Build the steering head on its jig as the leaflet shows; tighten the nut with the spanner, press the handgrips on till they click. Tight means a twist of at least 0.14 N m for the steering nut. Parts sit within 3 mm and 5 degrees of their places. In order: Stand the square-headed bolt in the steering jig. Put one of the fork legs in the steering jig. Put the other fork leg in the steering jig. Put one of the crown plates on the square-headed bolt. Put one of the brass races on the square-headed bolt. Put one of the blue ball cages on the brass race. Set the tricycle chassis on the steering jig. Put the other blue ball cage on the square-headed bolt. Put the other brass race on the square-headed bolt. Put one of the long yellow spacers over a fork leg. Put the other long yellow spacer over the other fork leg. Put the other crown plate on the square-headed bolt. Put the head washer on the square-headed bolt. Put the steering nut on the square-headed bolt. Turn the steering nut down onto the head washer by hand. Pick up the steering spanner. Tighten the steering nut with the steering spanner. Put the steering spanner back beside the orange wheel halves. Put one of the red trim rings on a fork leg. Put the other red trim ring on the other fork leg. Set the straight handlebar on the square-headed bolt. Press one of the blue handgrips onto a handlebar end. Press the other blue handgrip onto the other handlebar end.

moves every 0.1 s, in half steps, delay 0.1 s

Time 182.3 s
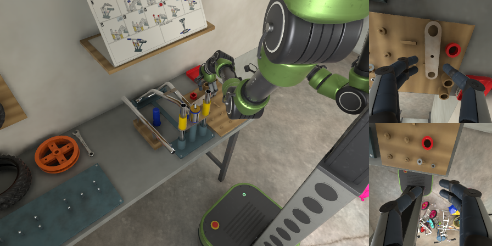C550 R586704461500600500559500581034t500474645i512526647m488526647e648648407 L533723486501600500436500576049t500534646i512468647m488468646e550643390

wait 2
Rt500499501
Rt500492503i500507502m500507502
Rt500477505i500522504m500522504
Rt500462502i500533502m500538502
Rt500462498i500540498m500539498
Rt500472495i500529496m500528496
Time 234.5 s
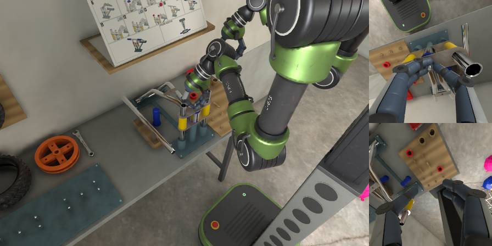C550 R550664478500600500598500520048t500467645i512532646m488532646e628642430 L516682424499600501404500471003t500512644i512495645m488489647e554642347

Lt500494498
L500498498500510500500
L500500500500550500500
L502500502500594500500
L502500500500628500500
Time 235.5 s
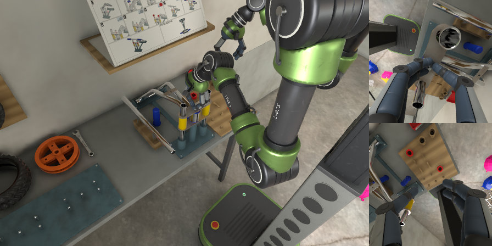C550 R550664478500600500598500520048t500467645i512532646m488532646e628642430 L516682425501600499425502566002t500512644i512496645m488490646e559640334

L500498500502466502500t500502500i500497500m500497500
L502500496502410500500t500503500i500497500m500497500
L500500496502376500500
L500498498502360502500t500503501i500501502m500505500
L500498498500356504500i500501502m500505500
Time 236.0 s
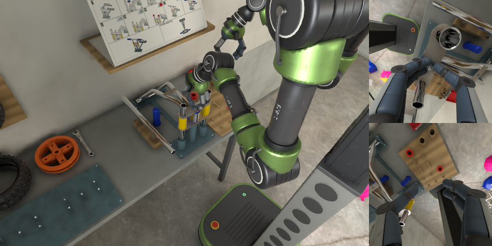C550 R550664478500600500598500520048t500467645i512532646m488532646e628642430 L516682424501600500413501550008t500515644i512494645m488487647e558641335

L500498498500364504500t500502501i500501502m500501500
L498500498500402504500t500499500i500497501m500502499
Lt500495499i500499500m500505498
L500500498t500492497i500502499m500508497
L502500498498504500500t500492497i500503499m500509497
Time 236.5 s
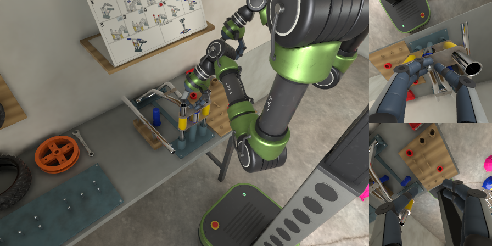C550 R550664478500600500598500520048t500467645i512532646m488532646e628642430 L516682424499600501404500473006t500515645i512496645m488488647e554642346

L500500500498548500500t500494497i500504498m500510496
L500500500498594498500t500495498
L500500500500626500500
L502500500502640500500t500494498i500503499
L502498502502646502500m500508497
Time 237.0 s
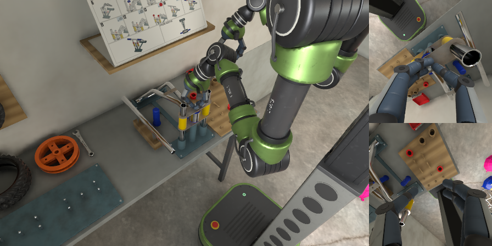C550 R550664478500600500598500520048t500467645i512532646m488532646e628642430 L516682425501600500401501511001t500512644i512498645m488490647e556641341

L502498502504636502500t500496498i500502499m500506498
L500498502504594502500t500499500i500501500m500501500
L500498502504536502500t500501500i500499500m500499500
L500498500502466502500t500502500i500497500m500497500
L502500498500410500500t500503500m500497500
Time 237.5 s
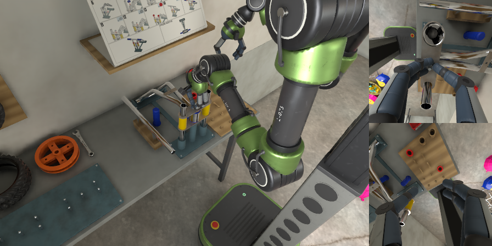C550 R550664478500600500598500520048t500467645i512532646m488532646e628642430 L516682425501600500438501578003t500513644i512497645m488489647e561640333

L500500496500374500500t500502500i500498500
L500498498502360502500t500499502i500500502m500505500
L500498498500354504500m500505500
L500498498500364504500t500498501m500502500
L498498498500402504500t500495500m500500499
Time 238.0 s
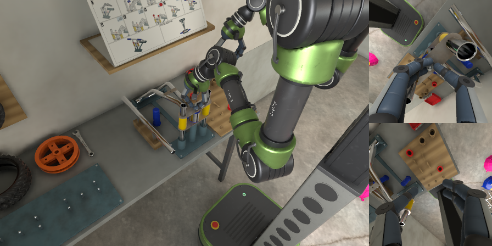C550 R550664478500600500598500520048t500467645i512532646m488532646e628642430 L516682424501600501401501513005t500514645i512497645m488488647e556641340

Lt500495500
Lt500499500m500503499
Lt500497498i500502499m500508498
Lt500494497i500505498m500511497
Lt500492496i500506497m500511496
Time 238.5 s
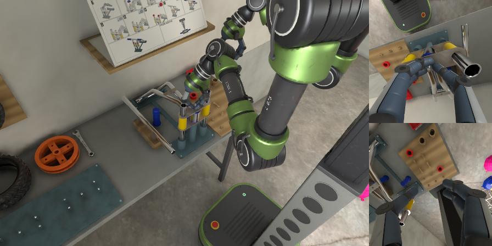C550 R550664478500600500598500520048t500467645i512532646m488532646e628642430 L516682424500600501404500471003t500512646i512497646m488487647e554642346

L500500500500510500500t500495498i500503499m500508497
L500500500500550500500i500501500m500508497
L502500502500594500500
L502500500500626500500
L502500502500640500500t500495497i500501499m500509496
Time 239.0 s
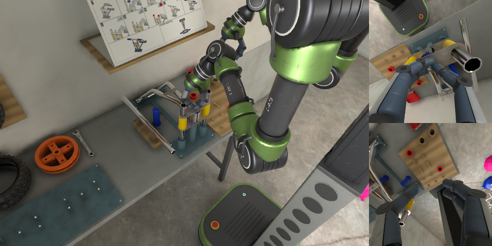C550 R550664478500600500598500520048t500467645i512532646m488532646e628642430 L516682424500600500400500492000t500511645i512499645m488488647e555642343

L502500502502646502500t500494497i500502499m500509496
L502500502504636502500t500495498m500507497
L502498502504594502500t500498500i500500501m500501500
L500498502504538502500t500500501i500498501m500498501
L500500500502466502500t500502500i500497500m500497500
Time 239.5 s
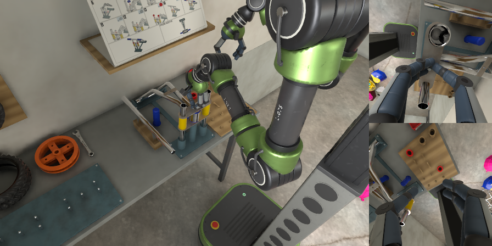C550 R550664478500600500598500520048t500467645i512532646m488532646e628642430 L516682425501600499434501575000t500512645i512500645m488489647e560640333

L502500498502410500500t500503500i500496500m500496500
L502500496502374500500t500505500i500493501m500495500
L500500498502360502500t500501500i500495502m500501499
L498500498500354504500t500495499i500500501m500505499
L500498498500364504500t500491497i500504499m500509497
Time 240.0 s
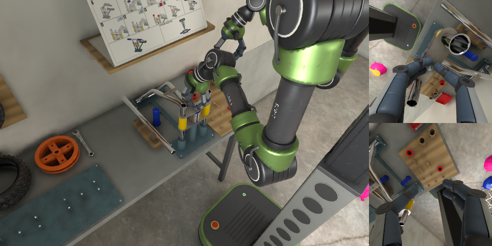C550 R550664478500600500598500520048t500467645i512532646m488532646e628642430 L516682424501600500405501532008t500516645i512495645m488485647e557641337

L500498498498402504500t500490496i500505498m500509497
Lt500493497i500503499
hold
L500498498500502500500
L500498500500548500500t500495498i500501500m500507497
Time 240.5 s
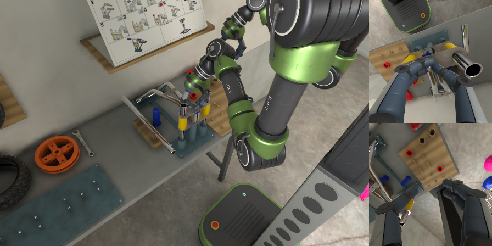C550 R550664478500600500598500520048t500467645i512532646m488532646e628642430 L516682424500600500404500472000t500511644i512499644m488488646e554642347

L500498502500592500500t500497499i500499501m500506498
L502498502500626500500
L502498502502640500500i500501500
L502498502502646500500t500496499
L502498502504636502500t500497499m500504499
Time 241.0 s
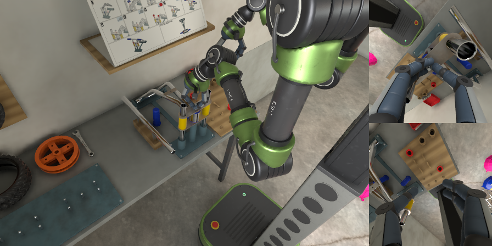C550 R550664478500600500598500520048t500467645i512532646m488532646e628642430 L516682424501600499405501531001t500511644i512499645m488488646e557641338

L502498502504594502500t500499500i500499500m500501500
L502498500504536502500t500501500i500498500m500498500
L500498498502466502500t500502500i500497500m500497500
L500500496502410500500t500503499i500496500m500496499
L500500498502374500500m500497500
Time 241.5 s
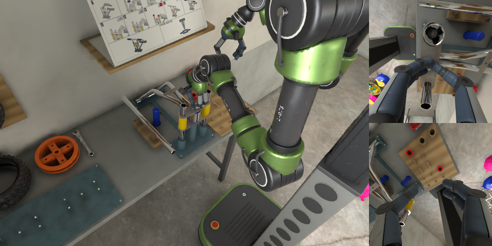C550 R550664478500600500598500520048t500467645i512532646m488532646e628642430 L516682425500600500434501575003t500513645i512498644m488487647e560640333

L500498498502358502500t500502501i500499502m500504500
L500498498500354504500t500503501m500504500
L500498498500364504500m500504500
L498498498498402504500t500500501i500496501m500501499
Lt500495499i500498501m500503499
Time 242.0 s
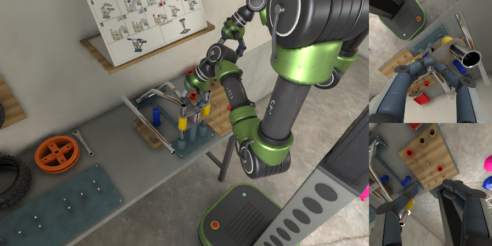C550 R550664478500600500598500520048t500467645i512532646m488532646e628642430 L516682424501600501400501494007t500517645i512499645m488487647e555642343

Lt500492497i500501499m500506497
L500498498500492500500t500491496i500503498m500508497
Li500502499
Lt500497499i500501500m500507498
L500498500500514500500t500499500i500499501
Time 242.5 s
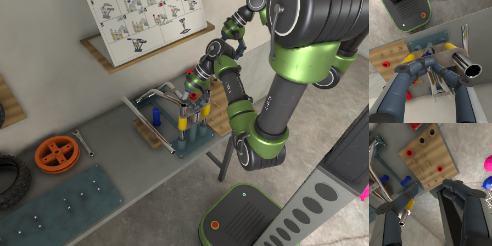C550 R551664478500600500598500520048t500467645i512532646m488532646e628642430 L516682424500600500404500471000t500511643i512500644m488487646e554642347

L502500502500554500500
L502500502500598500500
L502500500500628500500t500498500i500500501
L502500500502642500500t500496499i500501500
L502500502502646502500t500495498
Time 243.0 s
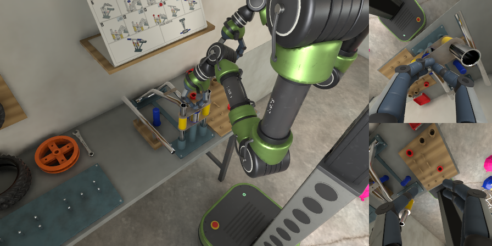C550 R550664478500600500598500520048t500467645i512532646m488532646e628642430 L516682424501600500401501513001t500512644i512500644m488489646e556641340

L502500504504632502500t500497499m500504499
L502498504504588502500t500499500m500501500
L502498500504530502500t500501500i500498500m500499500
L502500498502460500500t500503500i500497500m500497500
L500500496502406500500t500504500i500496500m500497499
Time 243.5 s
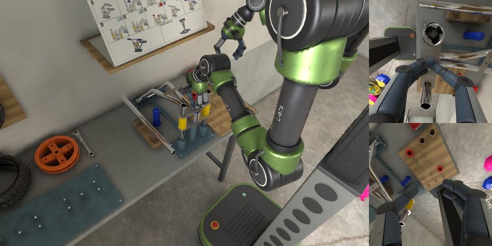C550 R550664478500600500598500520048t500467645i512532646m488532646e628642430 L516682425500600500437500578001t500512644i512500644m488488647e560640333

L500500496502374500500m500497500
L500498498502358502500t500498502i500496504m500505500
L500498498500354502500t500498501m500504500
L500498498500366504500t500497501m500505500
L500498498498408504500t500496500m500500499
